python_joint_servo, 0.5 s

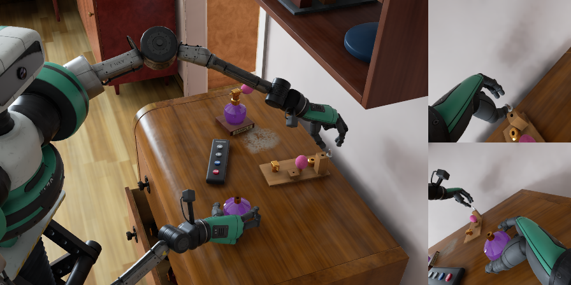R joints 38 10 -57 90 13 -29 95, 512 199 41, 5 92 -39, 100 -5 1, 88, tips 15 -5 124, 24 98 126, 6 99 125, -10 41 66, -22 39 60. L joints -61 141 32 57 93 -18 44, 734 435 119, 29 7 -96, -93 -21 -30, 27, tips 15 -26 125, 24 -68 126, 6 -68 126, -10 -40 66, -22 -39 60. Torso joints 268. Base. Camera 649 -733 1020, -16 76 -63, 98 21 0
right.servo_j([0.656, 0.174, -0.996, 1.579, 0.229, -0.509, 1.650])
right.gripper.move(0.088)
right.move_thumb(0.015, -0.005, 0.124)
right.move_index(0.024, 0.098, 0.126)
right.move_middle(0.006, 0.099, 0.125)
right.move_ring(-0.010, 0.041, 0.066)
right.move_little(-0.022, 0.039, 0.060)
left.servo_j([-1.071, 2.458, 0.565, 0.996, 1.627, -0.311, 0.768])
left.gripper.move(0.027)
left.move_thumb(0.015, -0.026, 0.125)
left.move_index(0.024, -0.068, 0.126)
left.move_middle(0.006, -0.068, 0.126)
left.move_ring(-0.010, -0.040, 0.066)
left.move_little(-0.022, -0.039, 0.060)
torso.move(0.268)
base.move(0.000, 0.000, 0.000)

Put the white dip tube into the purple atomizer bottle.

right.servo_j([0.656, 0.175, -0.995, 1.581, 0.229, -0.510, 1.650])
right.move_middle(0.006, 0.098, 0.125)
right.move_little(-0.021, 0.039, 0.060)
left.servo_j([-1.125, 2.471, 0.550, 0.975, 1.597, -0.258, 0.814])
left.move_ring(-0.010, -0.040, 0.065)
left.move_little(-0.021, -0.039, 0.060)
